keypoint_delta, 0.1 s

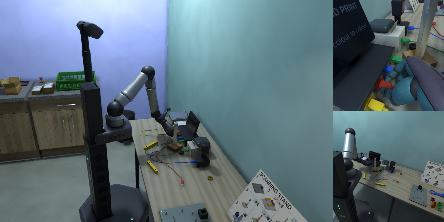R 112 1056 1803, 63 76 19, 32 -2 -95, 2, tips 15 37 124, 15 62 125, 7 45 63, -10 43 56, -22 42 51. Base. Camera 1096, 1 43 90, 100 -2 0

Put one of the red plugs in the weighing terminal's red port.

R510500513501499499499499508t504529486i507466483m500500500r499500499l501500500 B500500500
